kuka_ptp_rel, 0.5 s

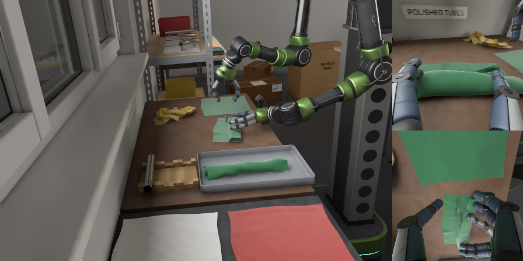R joints -26 -1 112 -18 -76 -153, 478 -59 887, 0 0 -100, -100 3 0, 56, tips 0 -37 145, 12 36 146, -12 36 147. L joints 1 -24 95 88 -54 -11, 467 100 842, 95 -25 -20, -27 -96 -9, 126, tips 0 76 146, 12 -74 146, -12 -74 146. Torso joints 656. Base. Camera 677 1422 1370, -3 -92 -39, -100 6 -7

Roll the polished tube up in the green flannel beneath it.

R: GRIP(55.8)
L: PTP_REL {A1 -1.71, A2 2.49, A3 -2.22, A4 0.50, A5 2.07, A6 0.48}
L: SET_thumb({thumb_x 0.0, thumb_y -1.2, thumb_z -0.9})
